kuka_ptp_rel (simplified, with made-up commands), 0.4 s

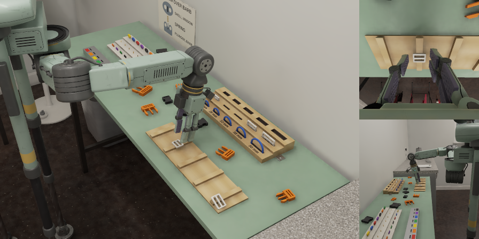R joints 86 111 -92 106 -70 94 2, 588 -265 56, -20 -6 -98, 29 -96 0, 43. Torso joints 589. Base. Camera 306 -1285 901, 21 77 -60, 97 -26 0

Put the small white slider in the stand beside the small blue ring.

PTP_REL {A1 -0.32, A2 -1.41, A3 -1.89, A4 0.63, A5 -1.82, A6 -1.57, A7 0.55}
